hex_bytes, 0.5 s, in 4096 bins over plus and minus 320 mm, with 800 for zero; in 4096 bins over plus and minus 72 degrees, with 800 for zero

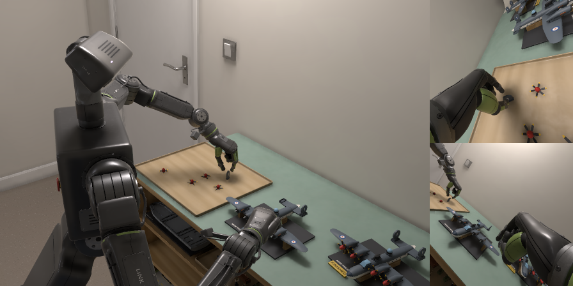R 142 810 1085, 29 76 58, 36 -65 67, 0, tips 21 44 80, 18 48 124, 6 44 74, -10 40 66, -22 38 59. L 57 916 1613, 9 100 -4, -95 9 30, 9, tips 15 -30 125, 15 -64 126, 6 -44 74, -10 -40 66, -21 -39 60. Base. Camera 969, 0 45 89, 100 -1 0

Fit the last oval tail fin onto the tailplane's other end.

800800800800800800FFF8008008008008008008008008008008008008008008007FF80386F800800800E93800800800800800800800800800800800800800800800800800800
